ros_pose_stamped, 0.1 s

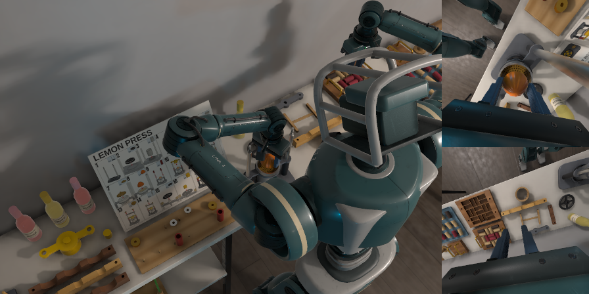R 400 -361 331, 0 0 -100, 9 100 0, 26. L 347 -2 157, 2 -4 -100, 95 32 0, 51. Base. Camera -245 538 1321, 50 -30 -81, -53 -85 -1
right_pose: {position: {x: 0.4005, y: -0.3607, z: 0.3315}, orientation: {x: 0.046, y: 0.999, z: -0.002, w: 0.000}}
right_gripper: {position: 0.0260}
left_pose: {position: {x: 0.3467, y: -0.0020, z: 0.1574}, orientation: {x: 0.584, y: 0.812, z: -0.010, w: 0.017}}
left_gripper: {position: 0.0509}
base: {forward: 0.0000, left: 0.0000, turn_left: 0.000}

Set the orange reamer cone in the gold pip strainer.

right_pose: {position: {x: 0.4005, y: -0.3605, z: 0.3315}, orientation: {x: 0.046, y: 0.999, z: -0.002, w: 0.000}}
left_pose: {position: {x: 0.3465, y: -0.0014, z: 0.1527}, orientation: {x: 0.584, y: 0.812, z: -0.011, w: 0.018}}
left_gripper: {position: 0.0399}
base: {forward: -0.0001, left: -0.0001, turn_left: 0.000}
